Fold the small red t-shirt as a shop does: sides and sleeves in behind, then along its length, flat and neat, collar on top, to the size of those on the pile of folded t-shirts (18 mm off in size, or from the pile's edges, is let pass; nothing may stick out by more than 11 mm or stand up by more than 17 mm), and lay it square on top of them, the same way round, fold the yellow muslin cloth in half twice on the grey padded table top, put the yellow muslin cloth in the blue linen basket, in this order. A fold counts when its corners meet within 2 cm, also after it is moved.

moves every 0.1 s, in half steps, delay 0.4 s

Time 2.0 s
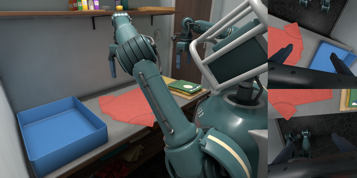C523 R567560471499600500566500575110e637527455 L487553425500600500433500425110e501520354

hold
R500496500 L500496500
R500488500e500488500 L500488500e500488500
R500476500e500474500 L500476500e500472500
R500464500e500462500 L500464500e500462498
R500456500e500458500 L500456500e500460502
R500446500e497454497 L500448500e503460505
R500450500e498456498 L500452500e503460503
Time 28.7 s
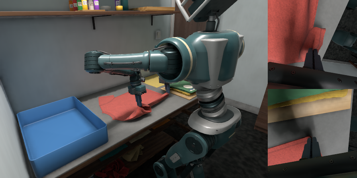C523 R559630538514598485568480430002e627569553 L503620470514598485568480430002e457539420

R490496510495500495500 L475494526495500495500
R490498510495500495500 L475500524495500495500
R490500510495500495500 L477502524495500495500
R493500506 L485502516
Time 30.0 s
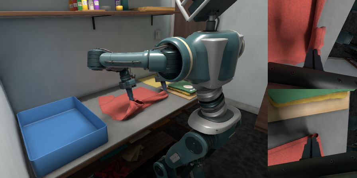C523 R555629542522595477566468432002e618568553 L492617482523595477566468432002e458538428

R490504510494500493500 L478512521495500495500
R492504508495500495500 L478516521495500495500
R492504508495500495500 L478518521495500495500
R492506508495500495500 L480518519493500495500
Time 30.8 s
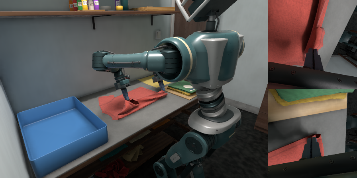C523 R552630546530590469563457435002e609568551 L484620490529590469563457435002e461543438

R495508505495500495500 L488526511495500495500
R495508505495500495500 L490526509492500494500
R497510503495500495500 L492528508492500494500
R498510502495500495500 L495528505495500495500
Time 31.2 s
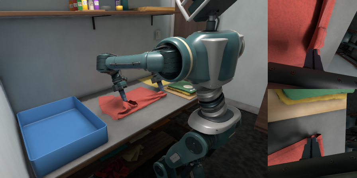C523 R550631547534587465560452437002e604569549 L480625494533588465561452437002e464547444

R500510502495500495500 L497528503495500495500
R498508500495500495500 L497526503495500495500
R500506500 L500518500
L500506500
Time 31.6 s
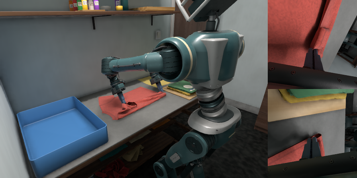C523 R549633548537584461559447439002e599569547 L478631497537584461559446440002e469553451

hold
hold
hold
hold
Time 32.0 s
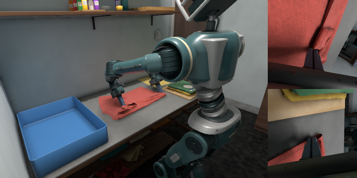C523 R549635549540582458557442441002e595570545 L477636497540582458557442441002e472558455

R497500503498500498500 L502500500
R495502505497500497500 L503502497
R494502508497500497500 L503502495
R492500508497500497500 L505502495
R493500506497498497500 L505502495
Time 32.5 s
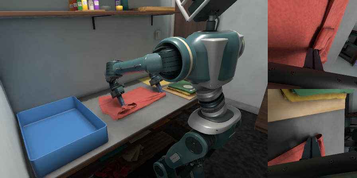C523 R549635549540582458557442441002e595570545 L477636497540582458557442441002e472558455

R495500505497498497500 L503502495
R497500505
hold
hold
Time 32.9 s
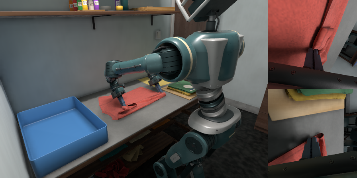C523 R547635550542580456555439443002e589570542 L478636496540582458557443441002e472558454

hold
R497500503503500503500
R495500505505500505500
R494500508505500505500
R493502506505500505500
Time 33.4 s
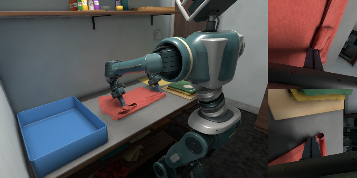C523 R547635551543579456555438444002e585569540 L478637496540582458557443441002e471558453

R493502506505500505500
R495500505503500505505 L500500500500500500510
R497498505503502505500 L500500500500500500506
R498498502502502502506 L498498500500500500505
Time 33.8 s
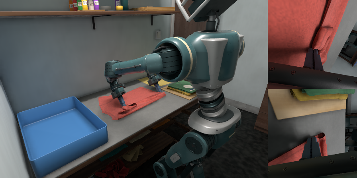C523 R546635552541581458556442442002e587569541 L478637496540582458557442441002e471558453

R498498500500500500500 L498496500
R498496500500498500506 L498496502500500500506
R498496500500500502500 L500496502
R500498502500500502505 L500496502500500500508
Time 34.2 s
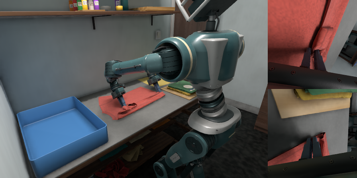C523 R545635553537584461558446440005e589568543 L478637496540582458557443441012e471558453

R500498500
R498496502502500502500 L498498500502500500500
R494494508508500506500 L490494509507500505500
R487494515513500511503 L482492519513500511503
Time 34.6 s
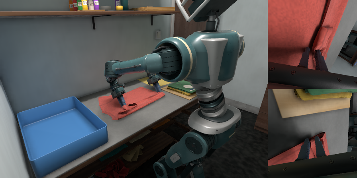C523 R544635553537584461559446439017e589568543 L478636496540582458557443441018e471557453

R484492518516500515500 L479492523514500515500
R484492518516500515500 L479494523513500513500
R483492516516500515500 L478494521513500513500
R483492516515500513504 L478492521515500513503
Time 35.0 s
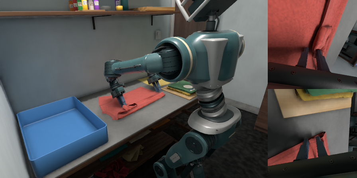C523 R544634554535586464560450438022e591567544 L477635497539583460558445440024e471556453

R487486513513500513500 L483484516516500515500e485470489
R490480510511500514500 L490476510513500513500
R494476510513500511500 L494472510513500513500
R492476508513500511505 L492472510515500513504
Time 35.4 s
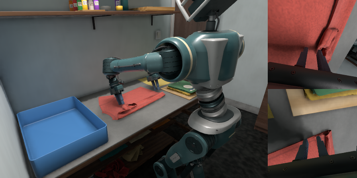C523 R540632558525593474565464433025e596566548 L473634502530590469563457435027e469553451

R492478508511500512500 L492474508515500513500
R492476508511500512500 L492472508513500513500
R492476508513500511500 L494472508513500513500
R492478508513500511500 L494474508513500511500
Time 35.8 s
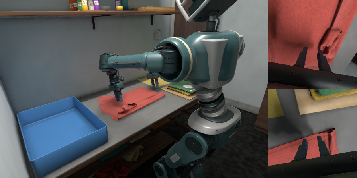C523 R538628560515597484568478430029e602564551 L470629505519596479566472431030e466546447

R497488505 L495484505508500506500
R498496502500500502503 L498496502503500503503
hold
R500500500500500500500
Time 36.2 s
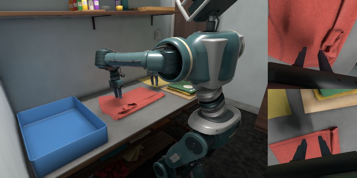C523 R536623562506600493569491428034e607561553 L468623507509599490569487429034e463540442

hold
hold
L508504490
L518510480502500502500
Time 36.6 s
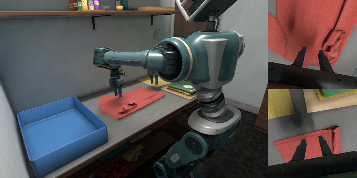C523 R535621563503600496569495428037e608561554 L468621507506600494569492428037e462539441

L524514472
L528514469503500503500
L531516466505500503500
L533518464505500503500
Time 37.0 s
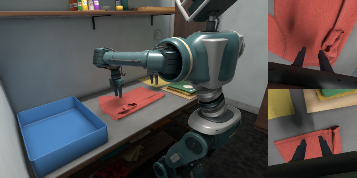C523 R535621563503600496569495428037e608561554 L469622506506600494569492428037e462539440

L531518464503500503500
L529516467503500503500
L526514471
L521512477502498502500
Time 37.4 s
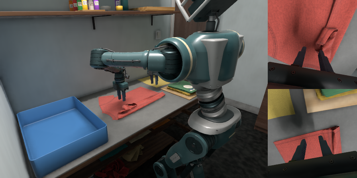C523 R535621563504600496569495428037e608561554 L475625499503600497569496428037e460539434

L511506487
L503502495500500500500
hold
hold
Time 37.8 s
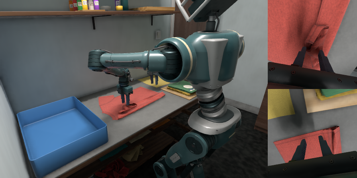C523 R535621563504600496569495428037e608561554 L481629492501600499570499428037e459539429

L500506500e502498508
L500512500
L498518500
L498520498
L498520498
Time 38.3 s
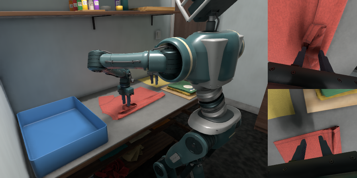C523 R535621563504600496569495428037e608561554 L482629491500600500570499428037e458540428

L498520498500502500497
L500518498
L500514500
L500508500
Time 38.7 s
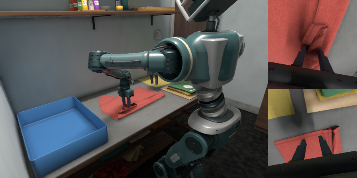C523 R535621563504600496569495428037e608561554 L482633490501600499570499428037e459541429

hold
hold
L500500500500500500503
hold
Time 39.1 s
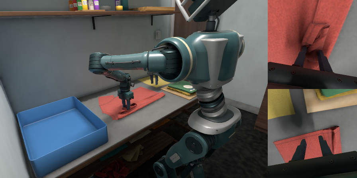C523 R535621563504600496569495428037e608561554 L481637490501600499569499428034e459543430

hold
L500500500500500500497
hold
L500500500500500500490
hold
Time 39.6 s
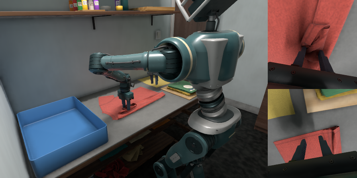C523 R535621563504600496569495428037e608561554 L481637490500600499569499428037e459543430

L500502500500500500510
hold
L500504500
L500504500
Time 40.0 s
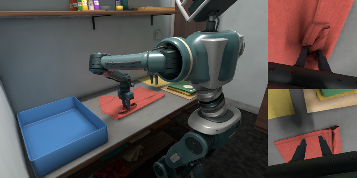C523 R535621563504600496569495428037e608561554 L481637490500600499569499428026e459543430

L500504500
hold
L500502500
L500504500
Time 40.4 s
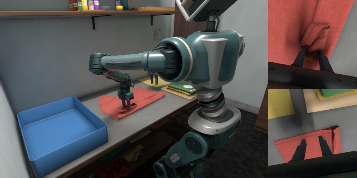C523 R535621563504600496569495428037e608561554 L481637490500600499569499428036e459543430

hold
L500502500
hold
hold
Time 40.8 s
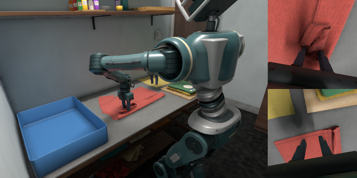C523 R535621563504600496569495428037e608561554 L481638490500600499569499428036e459544430

L500502500500500500494
L498502500
L497502503500500500495
L497502505
L497502505500500500494
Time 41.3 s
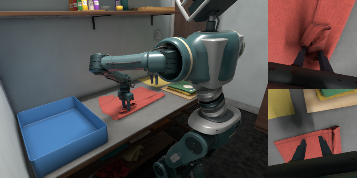C523 R535621563504600496569495428037e608561554 L481638490500600499569499428035e459544431

L495502503
L495502503500498500495
L495502505
L495502505500500500495
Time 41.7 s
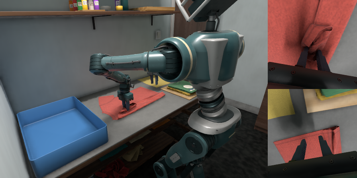C523 R535621563504600496569495428037e608561554 L481639491500600499569499428021e459544431

L495502505
L495502503500500500497
L495502505
hold
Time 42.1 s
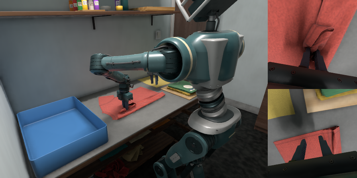C523 R535621563503600496569495428037e608561554 L480639492500600499570499428011e459544431

L497502503
hold
hold
hold
